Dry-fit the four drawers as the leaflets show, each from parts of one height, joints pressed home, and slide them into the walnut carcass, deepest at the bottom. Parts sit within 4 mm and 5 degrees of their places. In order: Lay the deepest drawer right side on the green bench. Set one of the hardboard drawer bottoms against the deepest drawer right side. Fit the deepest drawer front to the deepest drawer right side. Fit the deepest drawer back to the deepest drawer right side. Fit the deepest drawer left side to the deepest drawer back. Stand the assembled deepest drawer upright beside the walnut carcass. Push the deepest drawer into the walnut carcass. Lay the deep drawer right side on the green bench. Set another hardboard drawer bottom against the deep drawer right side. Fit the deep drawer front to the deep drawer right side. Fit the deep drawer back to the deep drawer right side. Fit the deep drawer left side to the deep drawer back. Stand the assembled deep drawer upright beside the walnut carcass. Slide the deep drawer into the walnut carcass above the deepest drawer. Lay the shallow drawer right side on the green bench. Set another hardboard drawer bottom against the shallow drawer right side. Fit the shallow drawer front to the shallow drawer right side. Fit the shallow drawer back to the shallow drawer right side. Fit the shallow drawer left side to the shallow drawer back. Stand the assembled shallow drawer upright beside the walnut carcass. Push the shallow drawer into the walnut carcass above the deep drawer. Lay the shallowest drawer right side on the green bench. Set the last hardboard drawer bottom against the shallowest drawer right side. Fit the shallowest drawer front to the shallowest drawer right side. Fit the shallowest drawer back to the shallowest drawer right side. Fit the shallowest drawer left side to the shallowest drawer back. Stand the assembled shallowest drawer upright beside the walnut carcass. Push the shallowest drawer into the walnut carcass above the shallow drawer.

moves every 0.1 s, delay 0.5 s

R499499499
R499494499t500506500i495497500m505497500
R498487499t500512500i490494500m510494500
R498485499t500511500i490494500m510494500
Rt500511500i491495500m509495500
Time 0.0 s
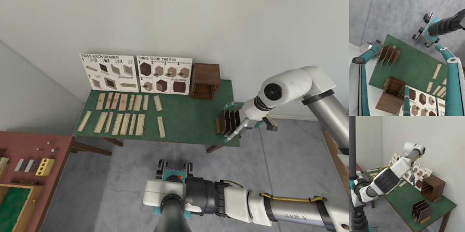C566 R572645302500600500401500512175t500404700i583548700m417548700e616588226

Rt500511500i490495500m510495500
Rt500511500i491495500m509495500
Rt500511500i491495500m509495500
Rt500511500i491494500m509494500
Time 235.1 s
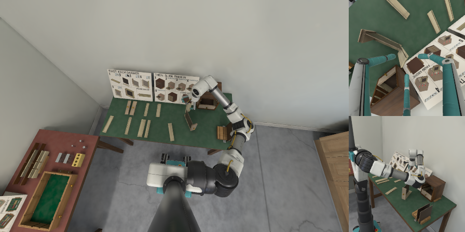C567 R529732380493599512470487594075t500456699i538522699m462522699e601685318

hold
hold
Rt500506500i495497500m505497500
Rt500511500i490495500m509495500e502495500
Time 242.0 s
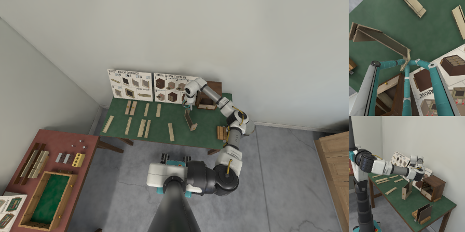C567 R529758381501600498465502594002t500488698i504504699m496503699e595683322

hold
R499501499
R499501499
R499501499500499500500
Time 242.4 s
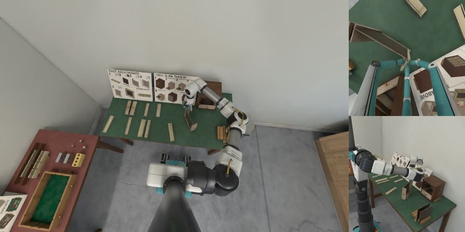C567 R529760381501600499465501594002t500488698i504504699m496503699e595684322

R499501499500498500500
R499501499
R499501499
R499501499500502500500
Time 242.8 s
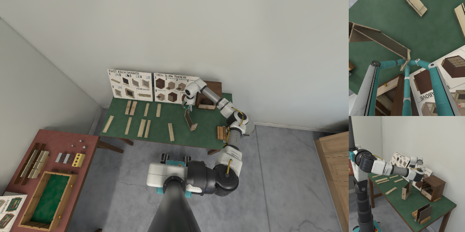C567 R529760381501600499465501594002t500488698i504504699m496503699e595684322

R499501499500503500500
R499502499500504500500
R499502499500501500500
R499502499
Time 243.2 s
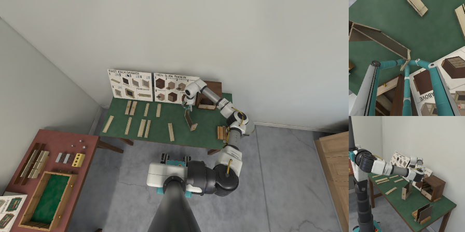C567 R529761381500600499463501593002t500488698i504504699m496503699e595684322

hold
hold
Rt500524491i472482484m529482484
Rt500536483i458474471m542475471
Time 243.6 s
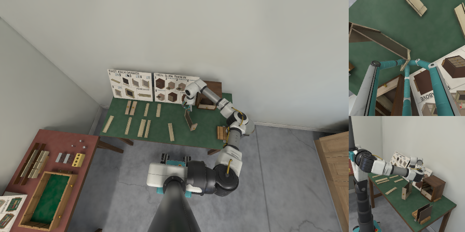C567 R529761381500600499466501594002t500488698i504504698m496503699e595685322

Rt500538481i456473468m544473468
R499501499i456473468m545473468
R499500499
R499501499
R499502499
R499504499
R499506499
R499508498
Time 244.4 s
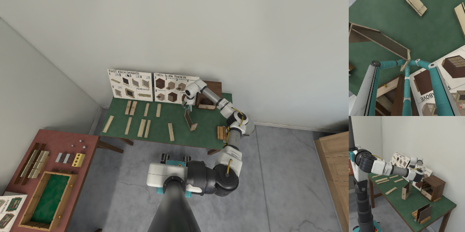C567 R529761381500600499466501594001t500489698i503504698m497504698e595685322

R499510498
R499511498i456472469
R500513498
R500514498
R500515499
R499517499
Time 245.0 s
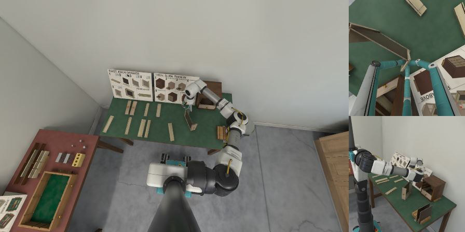C566 R529762382500600499466501594001t500490697i503504698m497504698e595685322

R499500501500500500500
R499499500
R500495500
hold
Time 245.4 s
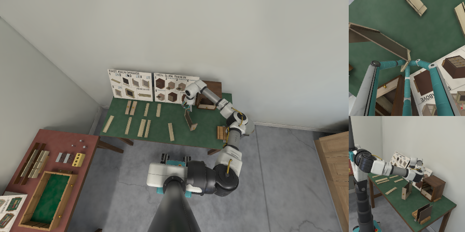C566 R529763382500600499466500594001t500490697i502505698m497504699e594685323

hold
hold
R499489498
R499481498499501499500
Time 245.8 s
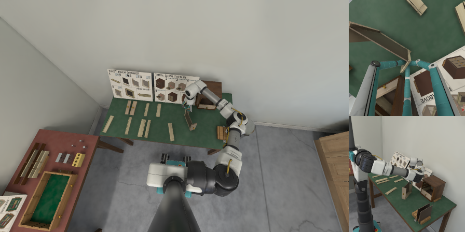C567 R529763381500600499465501594001t500491697i502505698m496505699e595685321

R500475496500505499500
R501477493499510499500
R503484489499516500500
R505490486499521500500
